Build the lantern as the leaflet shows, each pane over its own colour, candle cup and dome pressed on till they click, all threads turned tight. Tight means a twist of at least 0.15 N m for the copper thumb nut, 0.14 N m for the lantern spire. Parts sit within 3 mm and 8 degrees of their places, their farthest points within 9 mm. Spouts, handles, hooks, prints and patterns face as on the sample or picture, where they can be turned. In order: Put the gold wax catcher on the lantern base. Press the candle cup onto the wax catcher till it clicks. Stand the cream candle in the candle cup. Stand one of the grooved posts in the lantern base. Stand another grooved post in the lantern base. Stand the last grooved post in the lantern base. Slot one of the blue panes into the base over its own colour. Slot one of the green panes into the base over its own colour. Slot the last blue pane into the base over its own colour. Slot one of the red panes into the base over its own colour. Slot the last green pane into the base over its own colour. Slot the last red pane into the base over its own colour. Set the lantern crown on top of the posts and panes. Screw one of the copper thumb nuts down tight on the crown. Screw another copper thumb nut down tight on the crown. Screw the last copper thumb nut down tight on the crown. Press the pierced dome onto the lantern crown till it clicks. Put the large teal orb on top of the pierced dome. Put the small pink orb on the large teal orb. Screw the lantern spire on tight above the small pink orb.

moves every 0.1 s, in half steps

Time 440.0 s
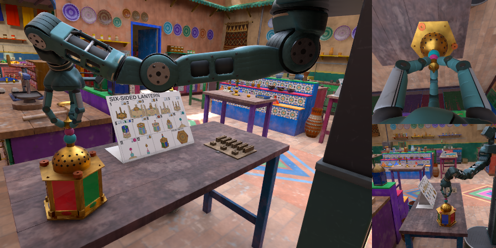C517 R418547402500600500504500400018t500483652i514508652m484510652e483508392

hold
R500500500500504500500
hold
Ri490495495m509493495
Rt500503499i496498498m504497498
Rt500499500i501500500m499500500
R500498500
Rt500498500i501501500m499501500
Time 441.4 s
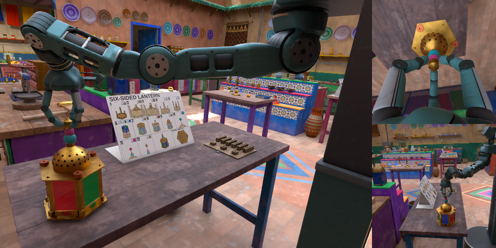C517 R418547402500600500499500400028t500478652i519511653m480512652e482504392

R500496500
R500488500
R499482501
R497480500
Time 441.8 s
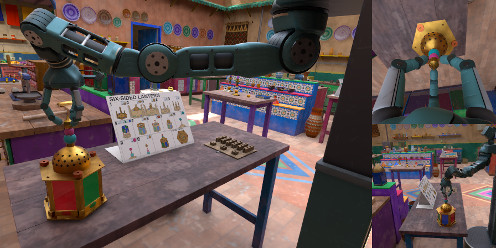C517 R418545402500600500499500400029t500477652i520512653m480511652e482502392

R497486500
R500494500
hold
hold
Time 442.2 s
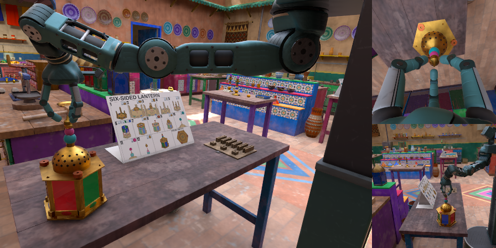C517 R418543402500600500499500400029t500477652i520512653m480511652e482500392

R500498500500470500500t500501500i499499500
R500494500500440500500t500505500i495497500m503498500
R501496499500422500500
R500498500500414500500t500505500i495497500m504498500
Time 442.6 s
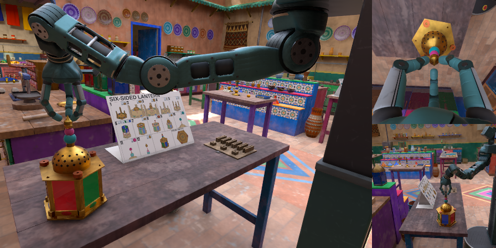C517 R418542402500600500534500406023t500481652i517510653m482510652e484511392

R501502501500410500500t500501500i499499499m501499500
R501500501500410500500t500503499i495497498m504498499
R501502501500410500500t500501500i499500500m502499500
R501504501500410500500t500502499i497498499m502499499
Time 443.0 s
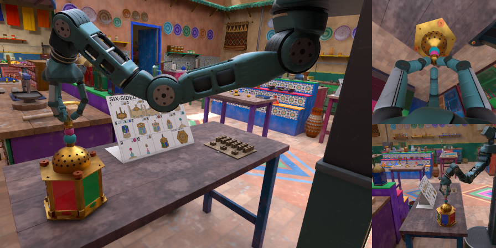C517 R418542402500600500585500447015t500484652i513507652m485508652e487522396

R500504503500434500500t500505498i494497497m506497497
R500502503500468500500t500500501i501501501m500500501
hold
hold
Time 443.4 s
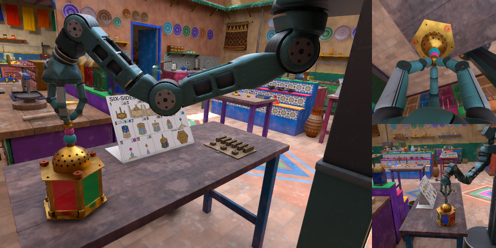C517 R418543403500600500597500475013t500485652i512507652m487508652e488525399

R500502500500510500500t500499500
R500508500500550500500
R501516499500594500500
R500512497500616500500
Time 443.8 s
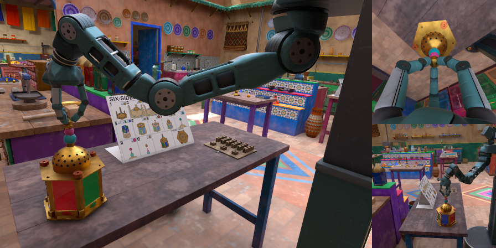C517 R418544403500600499583500444015t500484652i514508653m486508652e487523396

R499510499500618500500
R499506499501600499500
R499504499501582499500
R499500499501572499500
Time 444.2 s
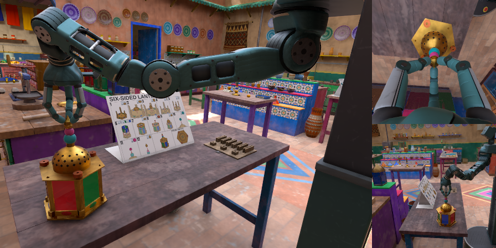C517 R418544402499600500524500403016t500484652i514508653m486508652e483510392

R500496500501538499500
R500494500500482500500i500500499
R500492500499440499500
R501490501500418500500
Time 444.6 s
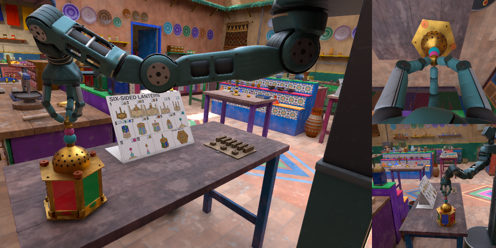C517 R418543402500600500527500404016t500484652i514508652m486508653e483510392

R501494501500400500500
R503502500500388500500i500500501
R501508501500380500500
R500514503500416500500
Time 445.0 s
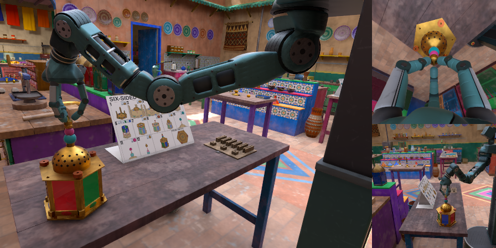C517 R418543402500600500587500451016t500484652i515508653m486508653e487523397

R500516503500506500500
R500512500500584500500
R500510497500618500500
R499508499501616499500
